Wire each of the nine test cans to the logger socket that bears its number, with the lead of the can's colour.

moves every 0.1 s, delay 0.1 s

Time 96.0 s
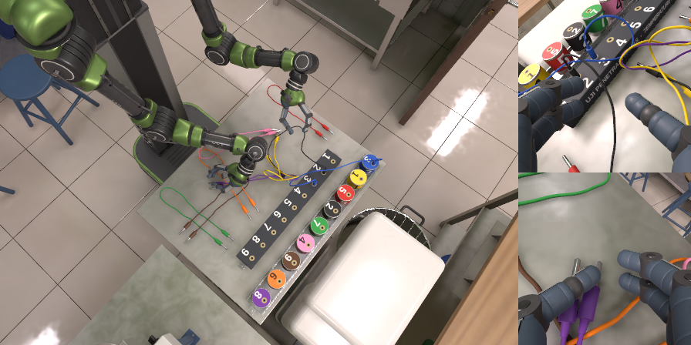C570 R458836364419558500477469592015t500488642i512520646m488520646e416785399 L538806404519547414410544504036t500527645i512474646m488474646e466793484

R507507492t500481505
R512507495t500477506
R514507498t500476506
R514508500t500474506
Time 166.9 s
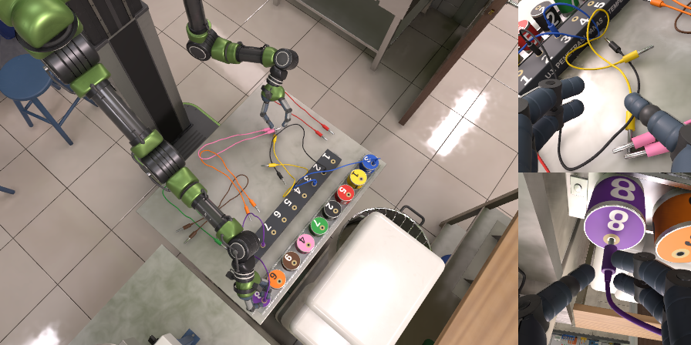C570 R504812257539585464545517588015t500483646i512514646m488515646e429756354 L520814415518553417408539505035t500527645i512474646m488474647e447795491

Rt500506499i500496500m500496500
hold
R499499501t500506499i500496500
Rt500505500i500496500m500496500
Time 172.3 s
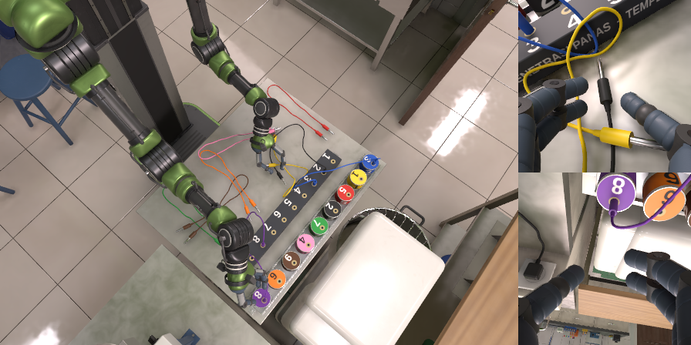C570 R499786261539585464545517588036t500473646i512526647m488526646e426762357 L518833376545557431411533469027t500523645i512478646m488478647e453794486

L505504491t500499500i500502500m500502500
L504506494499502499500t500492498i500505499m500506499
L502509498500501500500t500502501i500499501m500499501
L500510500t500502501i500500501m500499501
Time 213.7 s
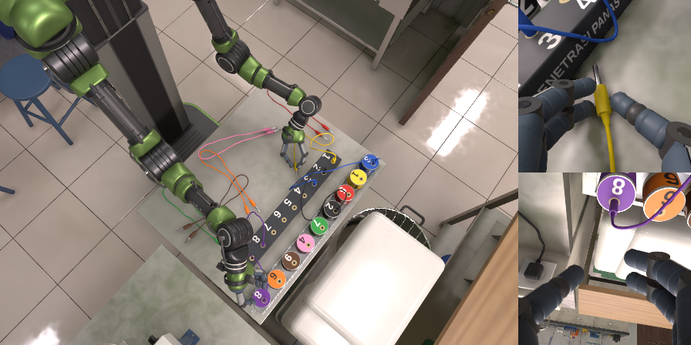C570 R499786261539585464545517588036t500473646i512526647m488526646e426762357 L537837382508558419407533515011t500513644i512485647m488485647e477788472

Lt500503501i500506500m500501500
Li500506500
Li500506500m500499500
L499503501t500501501i500501500m500501500
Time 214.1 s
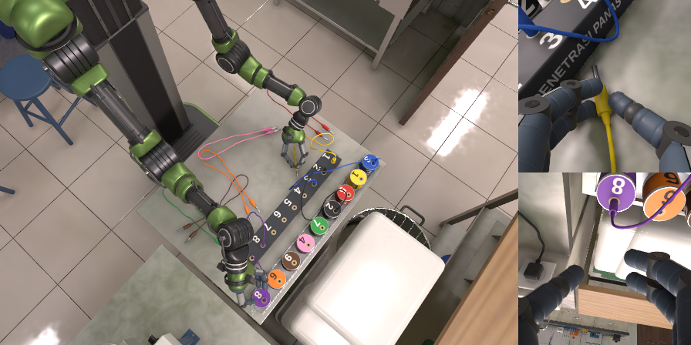C570 R499786261539585464545517588036t500473646i512526647m488526646e426762357 L537837382508558419407533515006t500512645i512491647m488486647e477788472

Lt500492497i500506496m500508497
Lt500484492i500512493m500515494
Lt500478488i500517491m500521491
Lt500481490i500513494m500521491
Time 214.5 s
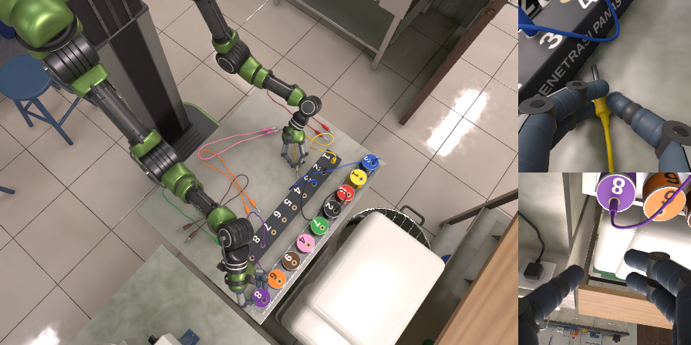C570 R499786261539585464545517588036t500473646i512526647m488526646e426762357 L537837382508558419407534515000t500509643i512497644m488486646e477788472

Lt500483491m500522490
Lt500484492m500523490
hold
hold
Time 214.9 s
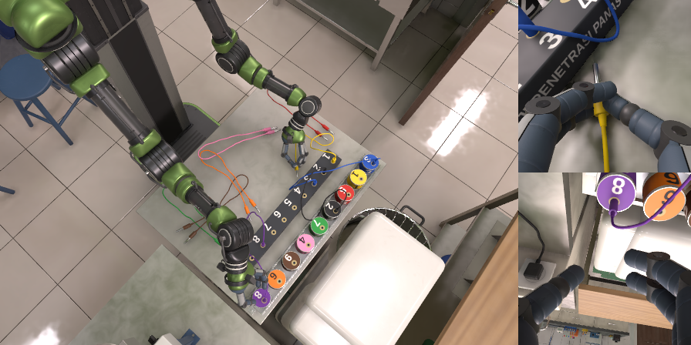C570 R499786261539585464545517588036t500473646i512526647m488526646e426762357 L537837382508558419407534515000t500507642i512501643m488486646e477788472

L499499502501501499500
L499494503502502498500
L499484504504505494500
L500473505505507490500t500486493i500507496m500522490
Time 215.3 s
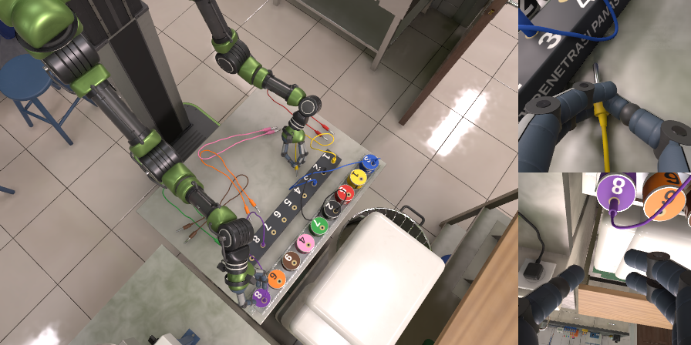C570 R499786261539585464545517588036t500473646i512526647m488526646e426762357 L537837382508559420408535516000t500507643i512502643m488486647e477788472

L499462508507511484500t500492497i500503499m500517493
L498453510508513478500t500496500i500499501m500513495
L499445511509516470500t500496499i500499500
L501442510509518464500t500492497i500502499m500515494
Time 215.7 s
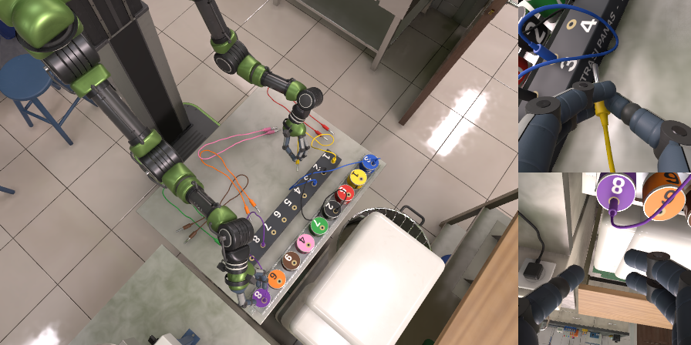C570 R499786261539585464545517588036t500473646i512526647m488526646e426762357 L537824385511564423420551531000t500509644i512500644m488487647e475789472

L507443507511520459500t500488494i500504497m500516493
L516447503513522457500t500486493i500506497m500517492
L528455496517525459500t500484492i500507496m500519491
L539463490522526464500t500483491i500509495m500522490
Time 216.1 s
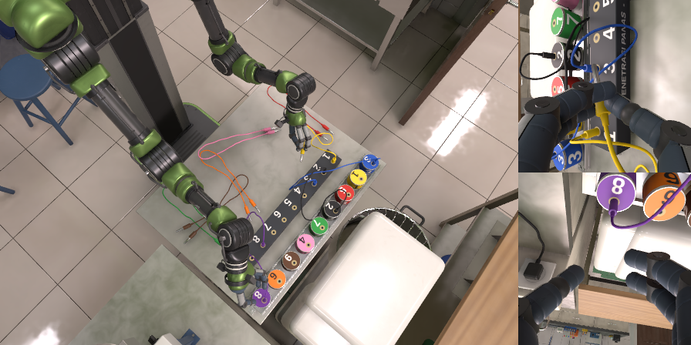C570 R499786261539585464545517588036t500473646i512526647m488526646e426762357 L539807387522565427454573551000t500508644i512501643m488487647e473789471

L547472486527526470500t500482490m500523489
L552477483531524476500i500509495
L556482481532522480500
L558484480532521482500
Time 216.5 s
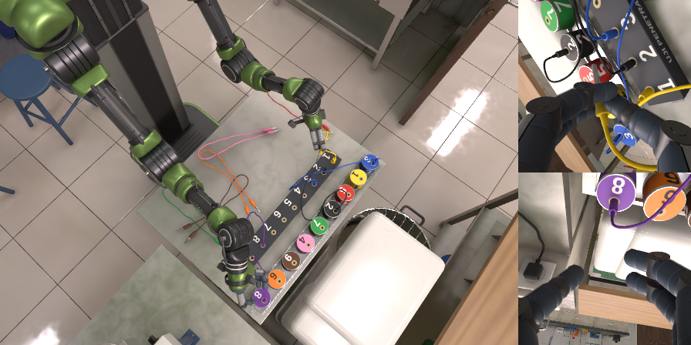C570 R499786261539585464545517588036t500473646i512526647m488526646e426762357 L557796382528576442506559580000t500508643i512502642m488487647e483782458

L559487480530522480500
L559491480528523477500
L558499481525525474500
L555508483522526472500
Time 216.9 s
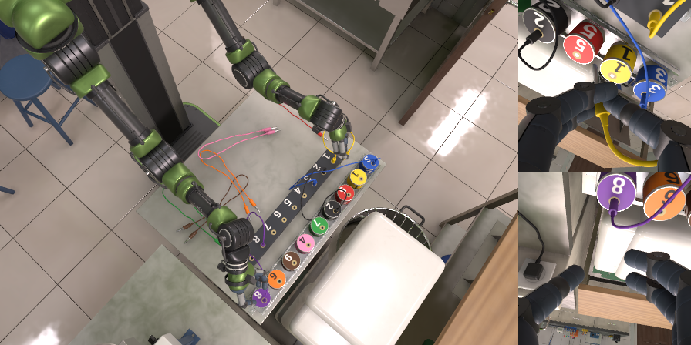C570 R499786261539585464545517588036t500473646i512526647m488526646e426762357 L577792375535586462539524589000t500508643i512502642m488487647e494767443

L546522486519525473500
L534533489516523476500
L520538493511518482500
L510537496507512488500
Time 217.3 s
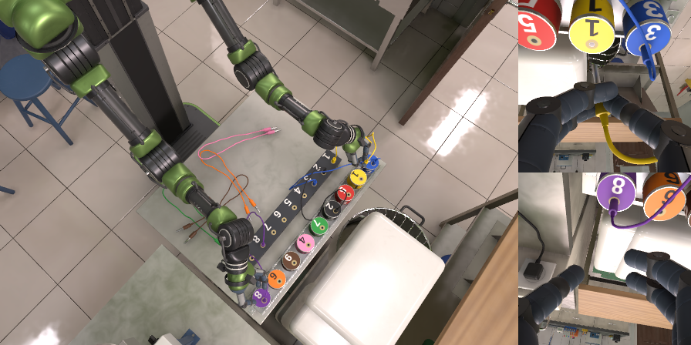C570 R499786261539585464545517588036t500473646i512526647m488526646e426762357 L592797371548582469563493578000t500507643i512502642m488487647e496763439

L503529499503507493500
L501520500501504496500t500485493i500507496m500522489
L500511501t500491497i500502499m500518492
Lt500496499i500499501m500514494
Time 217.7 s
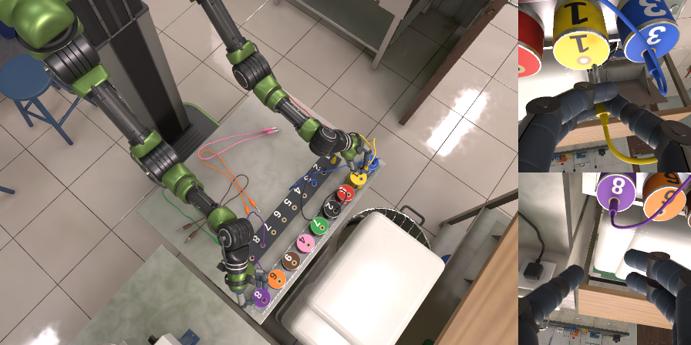C570 R499786261539585464545517588036t500473646i512526647m488526646e426762357 L595808369554578468570480569000t500508643i512502642m488487647e494765440

hold
hold
Lt500493498
hold
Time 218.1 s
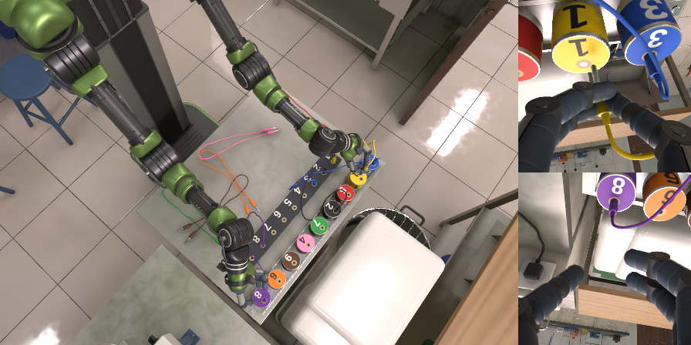C570 R499786261539585464545517588036t500473646i512526647m488526646e426762357 L595809369554578468570480569000t500509644i512501643m488487646e494765440

hold
hold
L499499502
hold
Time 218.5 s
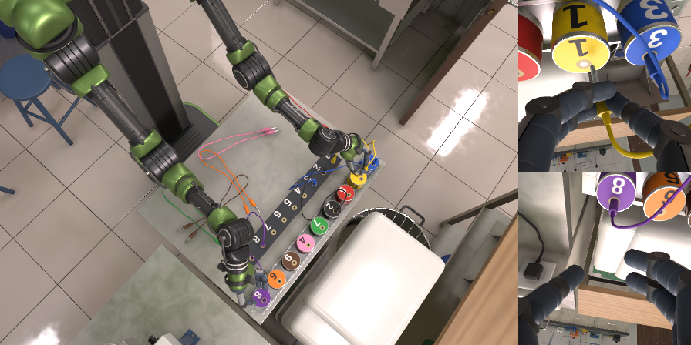C570 R499786261539585464545517588036t500473646i512526647m488526646e426762357 L595809369554578468570480569000t500509645i512501643m488487646e494765440

hold
hold
L498499498504504498500
L497500495507509497500
L496500493510512497500
